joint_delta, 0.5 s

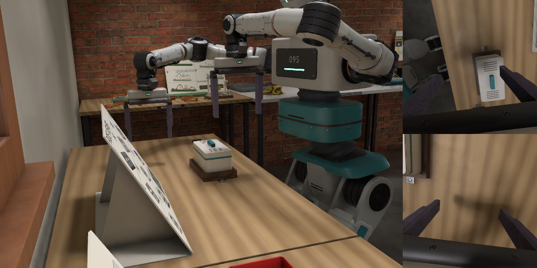R joints 103 32 -109 67 -75 83 -46, 580 -240 109, 0 0 -100, 98 -18 0, 128. L joints 111 16 -90 102 -69 92 -14, 373 10 210, 0 0 -100, 98 -18 0, 128. Torso joints 316. Base. Camera 965 995 416, -42 -88 -23, -90 44 -4

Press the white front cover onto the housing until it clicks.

done
